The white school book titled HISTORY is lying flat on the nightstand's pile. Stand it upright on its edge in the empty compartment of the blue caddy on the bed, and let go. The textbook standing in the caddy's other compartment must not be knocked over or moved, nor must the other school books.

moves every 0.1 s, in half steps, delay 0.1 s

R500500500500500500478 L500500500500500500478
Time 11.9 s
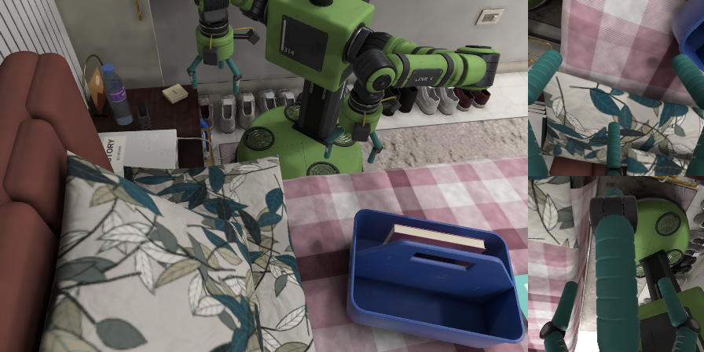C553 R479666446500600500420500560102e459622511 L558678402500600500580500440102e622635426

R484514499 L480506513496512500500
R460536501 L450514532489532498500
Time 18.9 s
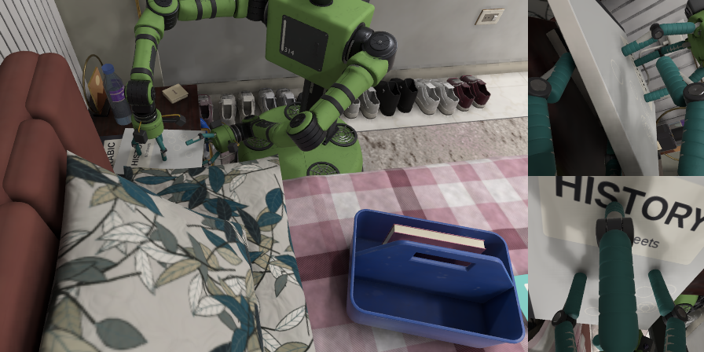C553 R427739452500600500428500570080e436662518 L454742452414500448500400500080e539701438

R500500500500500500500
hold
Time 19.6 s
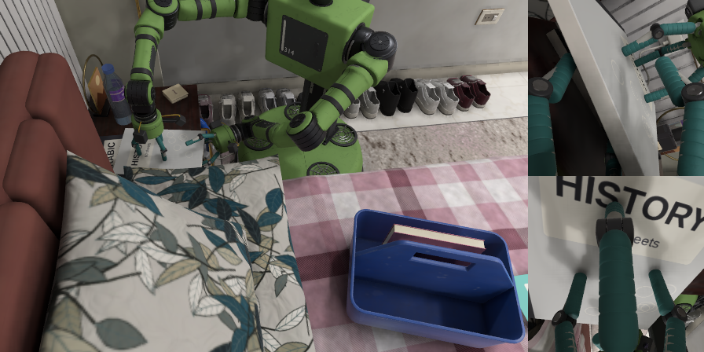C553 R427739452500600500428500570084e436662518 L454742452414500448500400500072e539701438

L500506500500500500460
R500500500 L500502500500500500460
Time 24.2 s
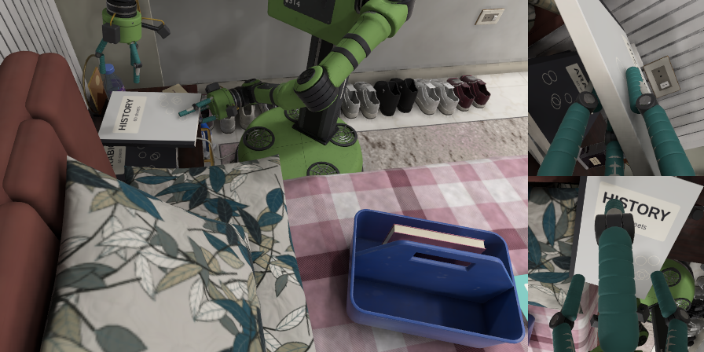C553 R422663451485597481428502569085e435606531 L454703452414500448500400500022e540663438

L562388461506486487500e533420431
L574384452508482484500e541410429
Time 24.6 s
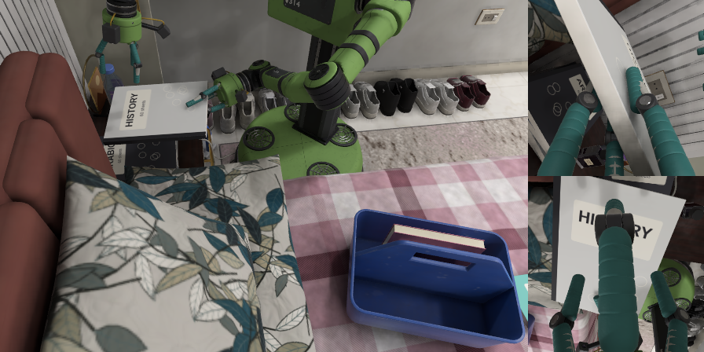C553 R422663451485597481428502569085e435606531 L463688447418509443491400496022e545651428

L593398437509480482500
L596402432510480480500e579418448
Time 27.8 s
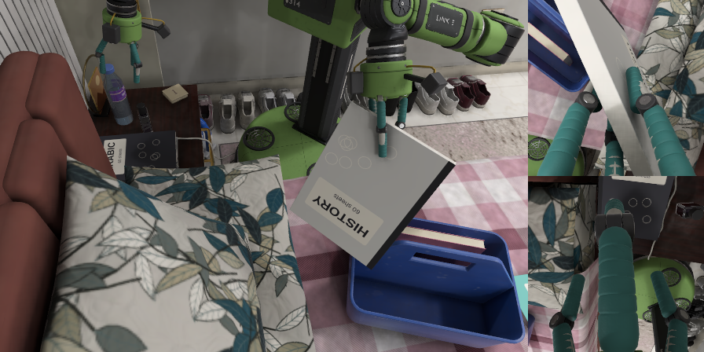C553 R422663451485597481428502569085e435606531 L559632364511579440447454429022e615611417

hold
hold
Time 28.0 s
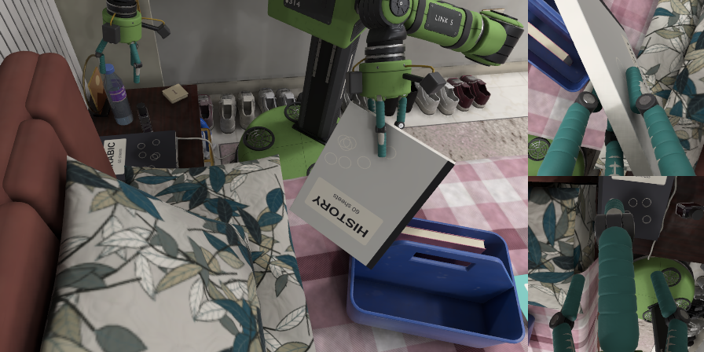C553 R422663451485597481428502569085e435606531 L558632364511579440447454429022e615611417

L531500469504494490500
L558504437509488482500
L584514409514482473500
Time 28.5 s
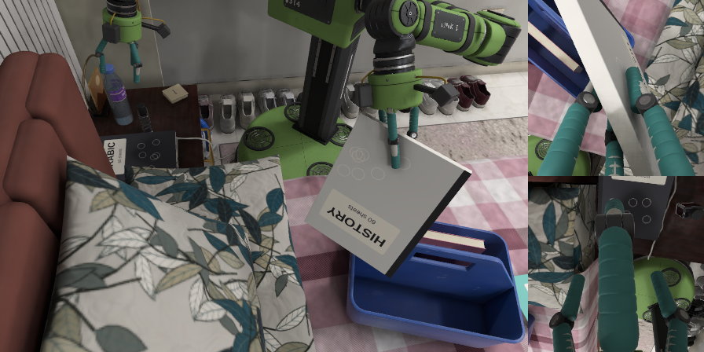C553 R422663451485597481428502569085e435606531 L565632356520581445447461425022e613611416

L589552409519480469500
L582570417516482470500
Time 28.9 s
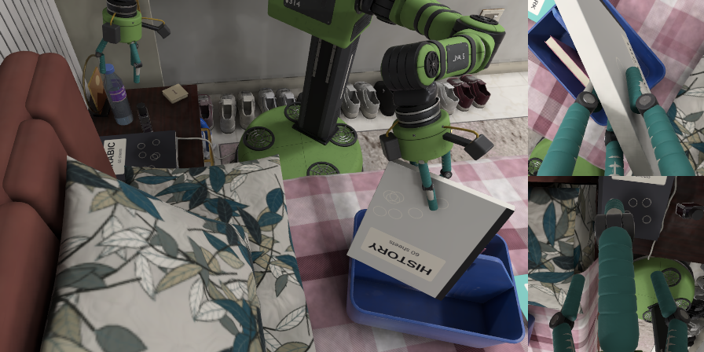C553 R422663451485597481428502569085e435606531 L579640341539582458451479415022e604612413

L553610453509494489500e472542488
L541610469509498496500e486548489
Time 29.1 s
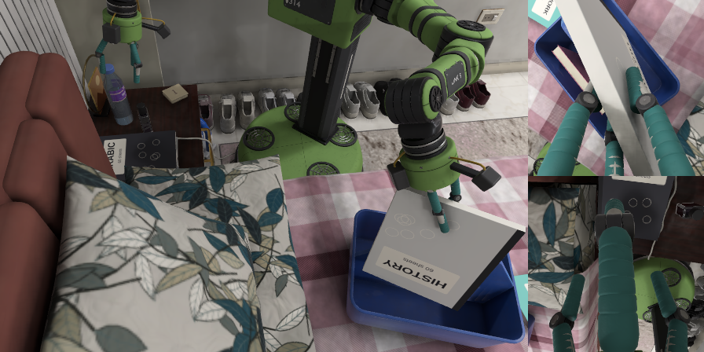C553 R422663450485597481428502569085e435606531 L585648336546581463454486412022e600614412

L531606479510500499500e489544491
L521594489511502502500
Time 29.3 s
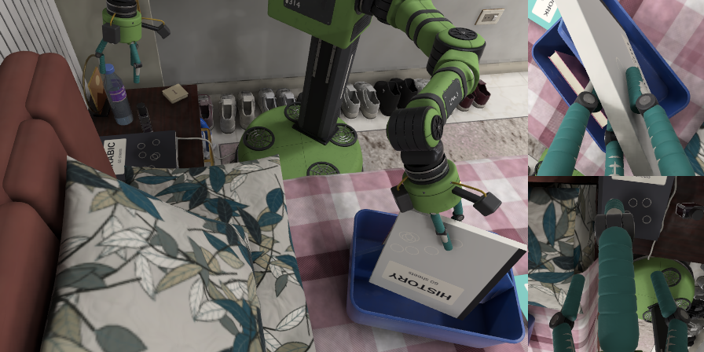C553 R422663451485597481428502569085e435606531 L588657332547581466454489412022e598618411

L512582496512502500500
L504568500512502500500
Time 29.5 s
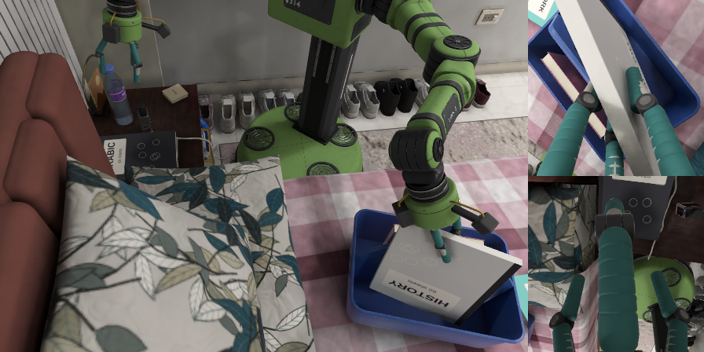C553 R422663450485597481428502569085e435606531 L591666331547582468454492411022e598622410

L502556501512500500500
L499536502
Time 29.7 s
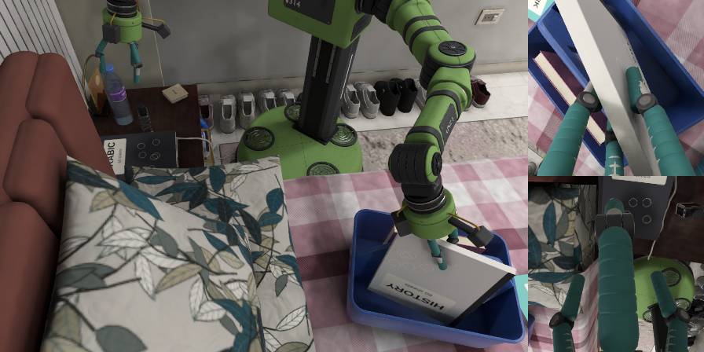C553 R422663451485597481428502569085e435606531 L591672331547584471454495411022e596624410

L501518503
hold
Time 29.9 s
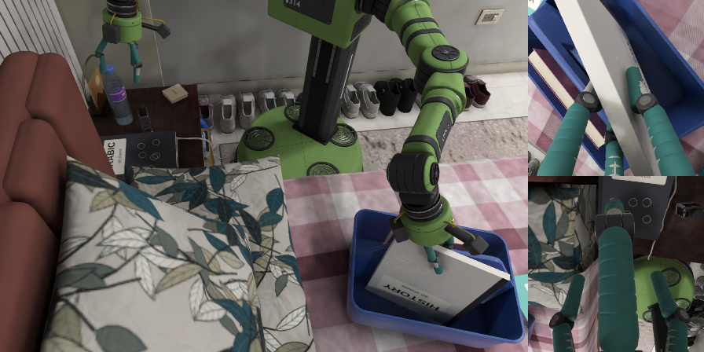C553 R422663450485597481428502569085e435606531 L591676331546585474454498411022e594626410

L499498502500500500500
hold
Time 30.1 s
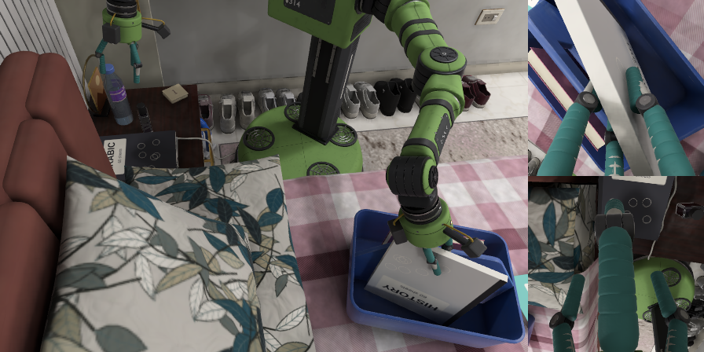C553 R422663451485597481428502569085e435606531 L591677331546585474454498411022e594627410

hold
hold
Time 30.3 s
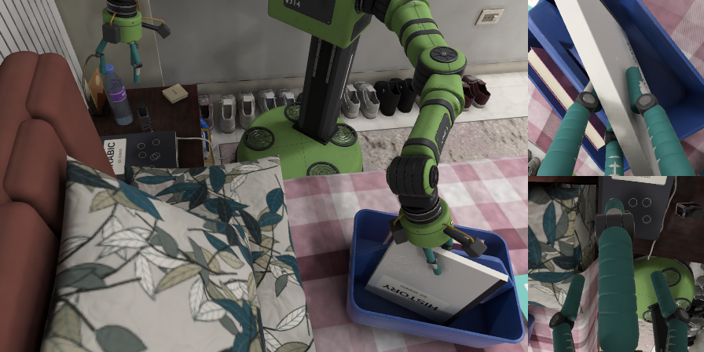C553 R422663451485597481428502569085e435606531 L591677331546585474454498411022e594627410

L500498500
L502504501501500498500
L500508500
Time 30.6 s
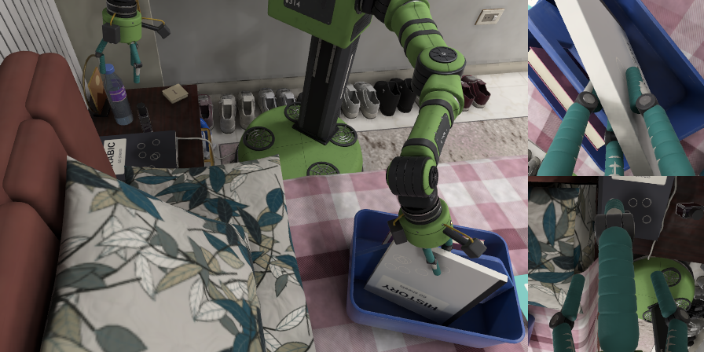C553 R422663451485597481428502569085e435606531 L591677331546585474454498411022e593627410

L499512502
L499512502
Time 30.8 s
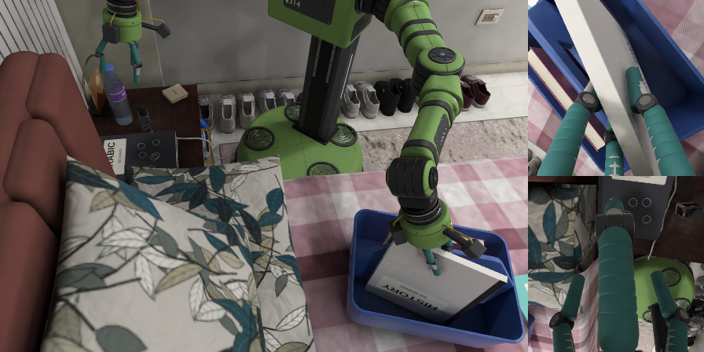C553 R422663451485597481428502569085e435606531 L591678331547585475454499411022e593627410

L499512502
L502512501
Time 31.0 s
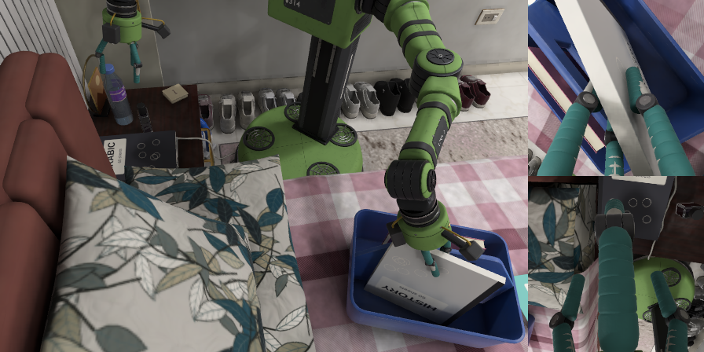C553 R422663451485597481428502569085e435606531 L591679331547585475454499411022e593628410

L500512500
L499496502
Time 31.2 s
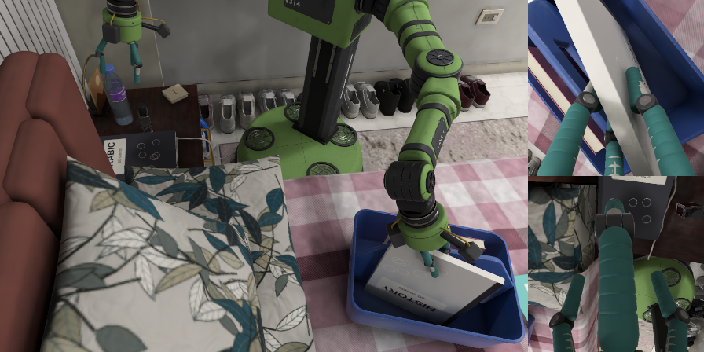C553 R422663451485597481428502569085e435606531 L592680331547585475454499411022e593628410

hold
L498496499
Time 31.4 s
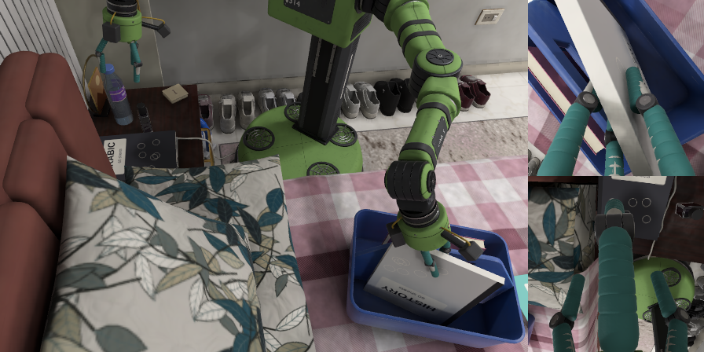C553 R422663451485597481428502569085e435606531 L592680331547585474454498411022e593629410

hold
hold
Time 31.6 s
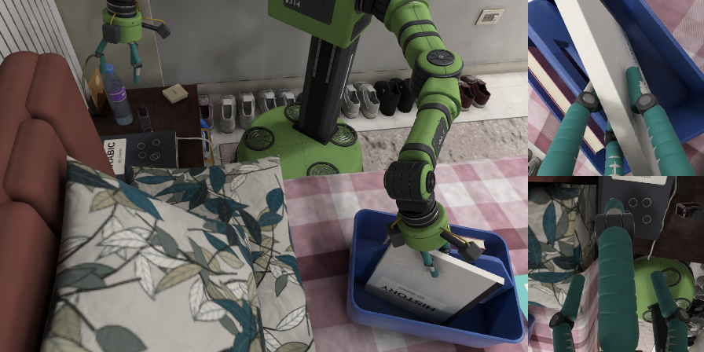C553 R422663450485597481428502569085e435606531 L591680331547585475454499411022e593628410

hold
L501498503500500500513
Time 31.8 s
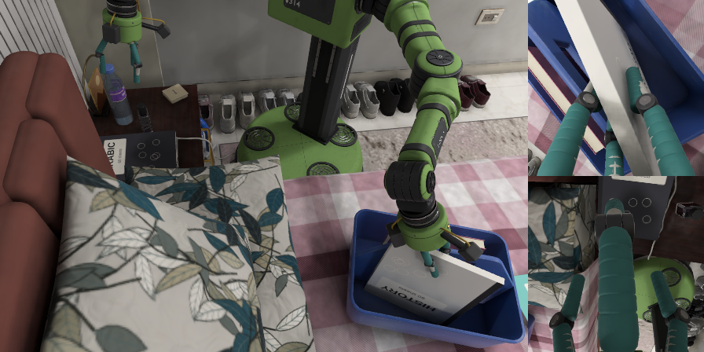C553 R422663451485597481428502569085e435606531 L591680331547585475454499411022e593628410

L502498504
hold
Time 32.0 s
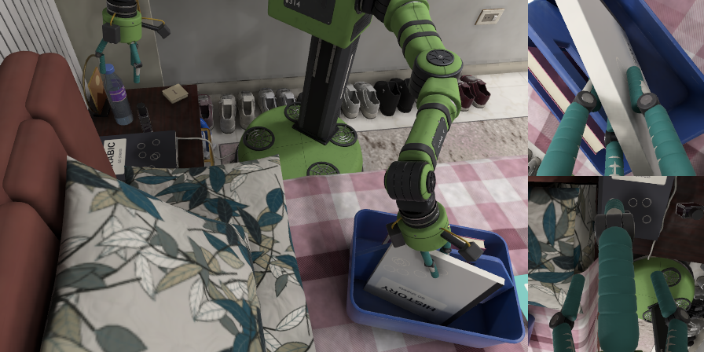C553 R422663451485597481428502569085e435606531 L591679331547585475454499411031e593628410

hold
hold
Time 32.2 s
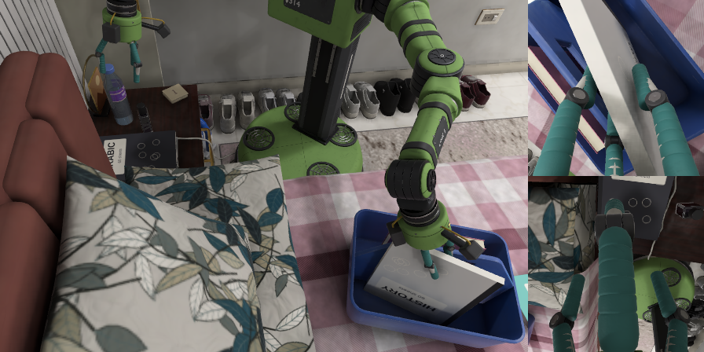C553 R422663451485597481428502569085e435606531 L592679331547585475454499411036e593628410

L499502502
hold
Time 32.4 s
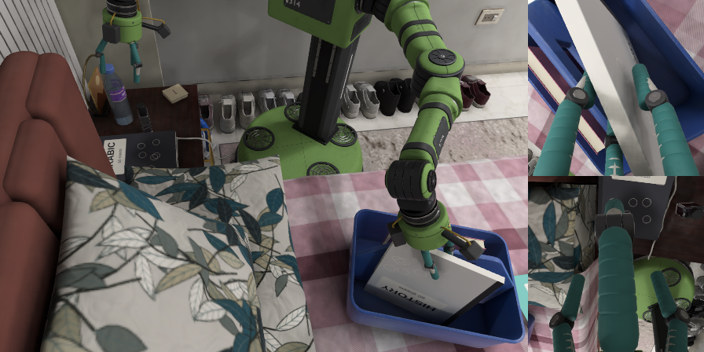C553 R422663451485597481428502569085e435606531 L592679331547585475454499411036e593628410

hold
hold
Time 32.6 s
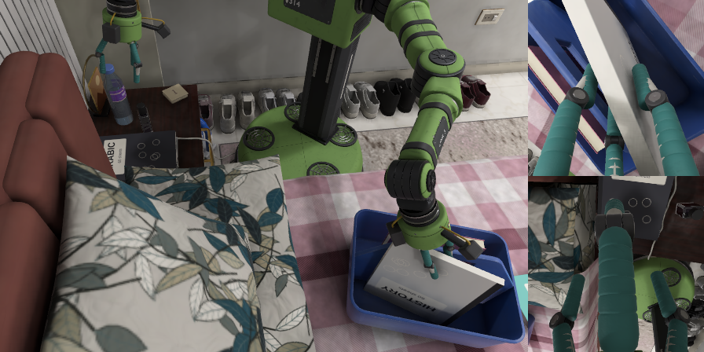C553 R422663451485597481428502569085e435606531 L592680332547585475454499411036e594628410

hold
hold
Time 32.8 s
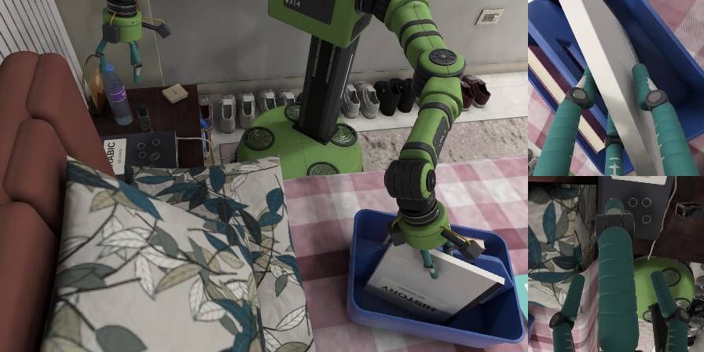C553 R422663451485597481428502569085e435606531 L592680332547585475454499411036e594628410

hold
L501500498
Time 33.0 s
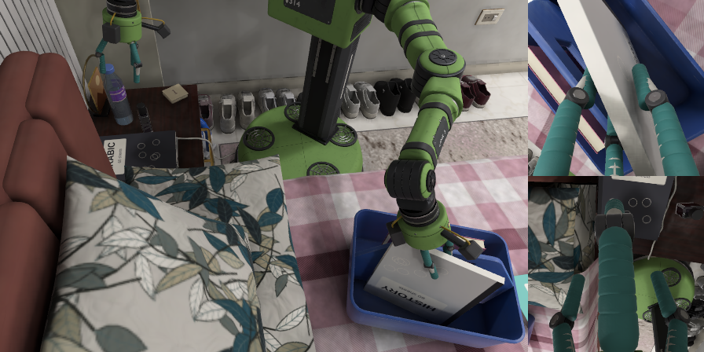C553 R422663451485597481428502569085e435606531 L592680332547585475454499411036e594628410

hold
hold
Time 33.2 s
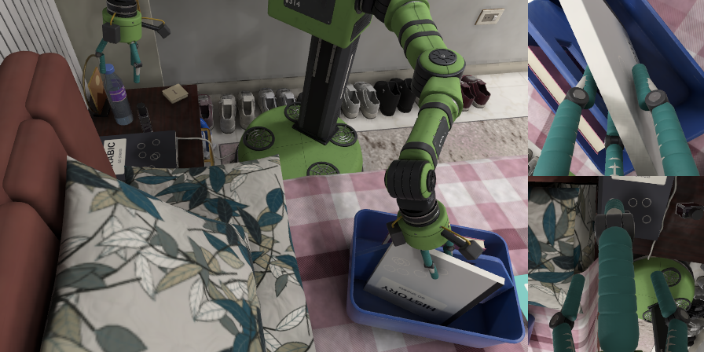C553 R422663451485597481428502569085e435606531 L592680332547585475454499411036e594628410

L500500500
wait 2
L502500501500500500517
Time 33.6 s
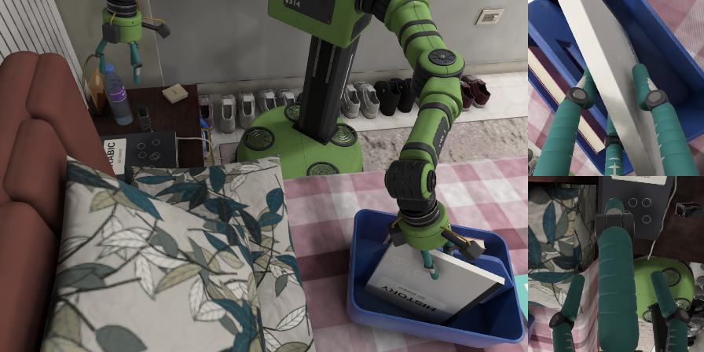C553 R422663451485597481428502569085e435606531 L592680331547585475454499411036e594628410

L500496504
L491478506
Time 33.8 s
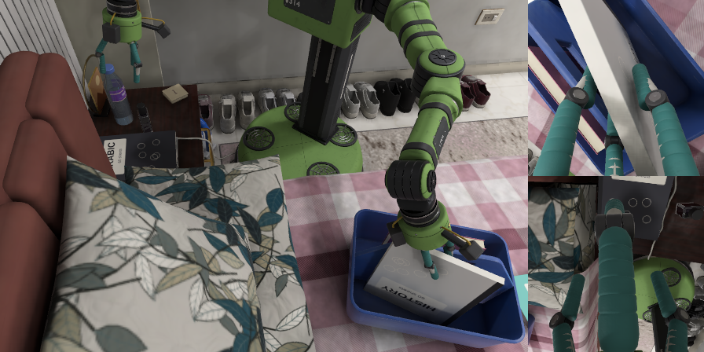C553 R422663451485597481428502569085e435606531 L592680332547585475454499411040e594628410

L481452512
L472424515
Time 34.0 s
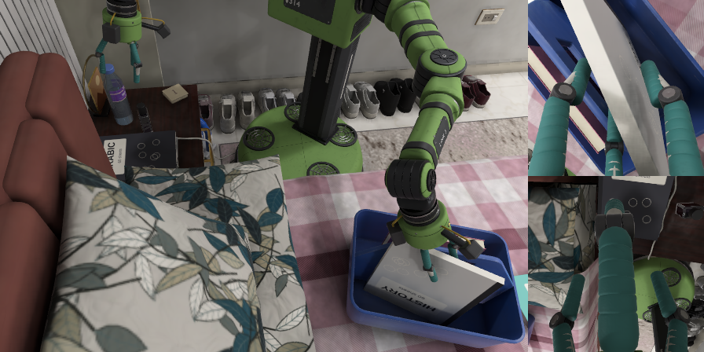C553 R422663451485597481428502569085e435606531 L592679332547585475454499411053e595628410

L464406520
L458394523
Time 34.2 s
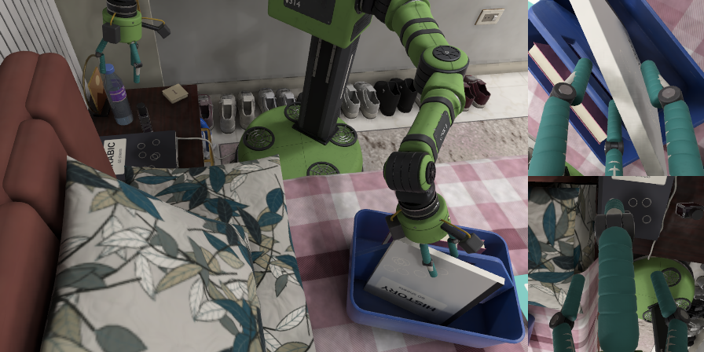C553 R422663451485597481428502569085e435606531 L590674333547585475454499411053e595626410

L455390524
L452390524
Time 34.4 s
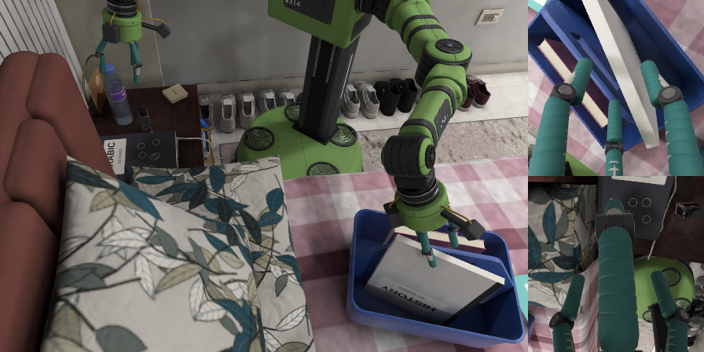C553 R422663451485597481428502569085e435606531 L587666335546585475454499411053e594622410

L455396524
L468424518
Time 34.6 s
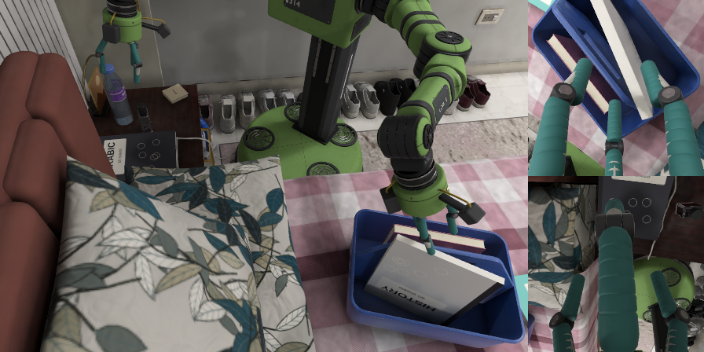C553 R422663451485597481428502569085e435606531 L583657337546585475454499411053e592618411

L482458510
L495486504
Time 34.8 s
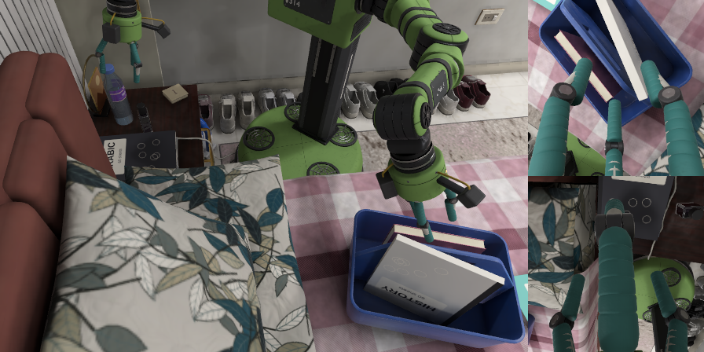C553 R422663451485597481428502569085e435606531 L579649338546585474454499411053e589614411

hold
hold
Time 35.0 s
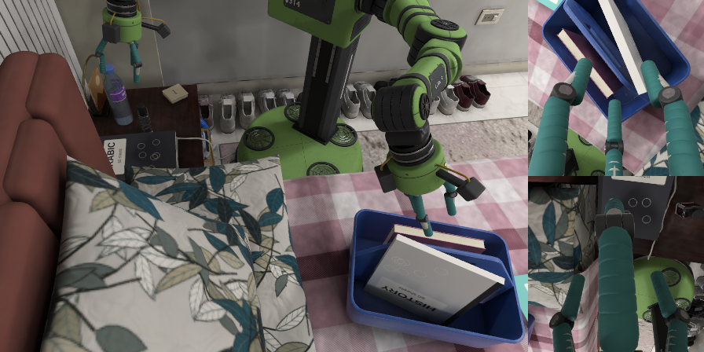C553 R422663451485597481428502569085e435606531 L579647339547585475454499411053e588614411

hold
hold
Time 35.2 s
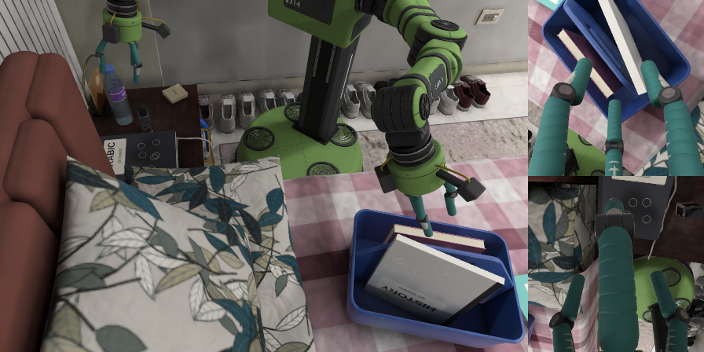C553 R422663451485597481428502569085e435606531 L579647339547585475454499411053e588614412

hold
hold
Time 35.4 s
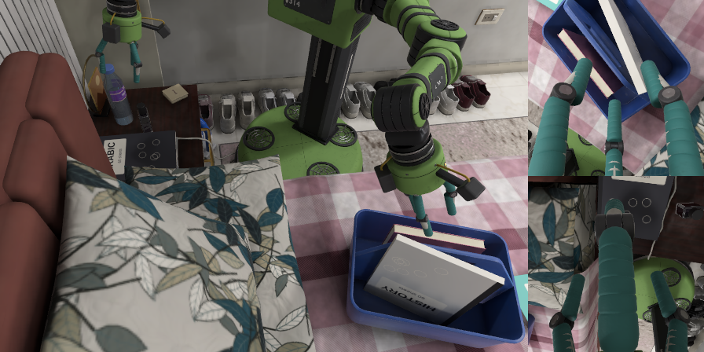C553 R422663451485597481428502569085e435606531 L579647339547585475454499411053e588614412

hold
hold
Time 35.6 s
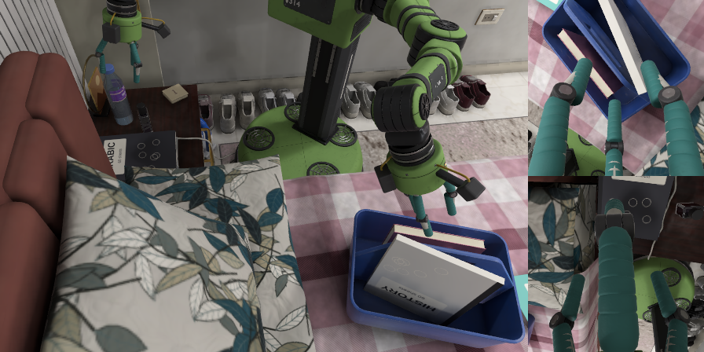C553 R422663451485597481428502569085e435606531 L579647339547585475454499411053e588614412

hold
hold
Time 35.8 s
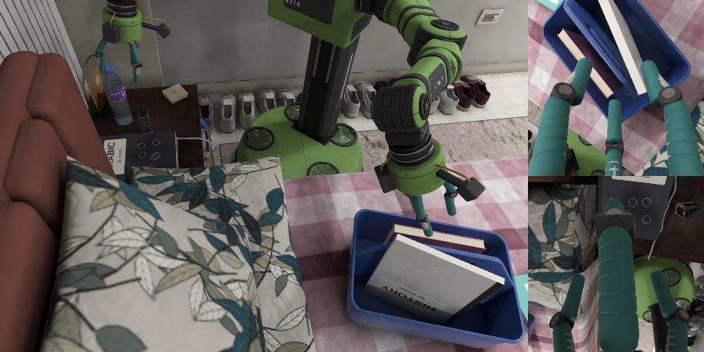C553 R422663451485597481428502569085e435606531 L579647339547585475454499411053e588614412

done
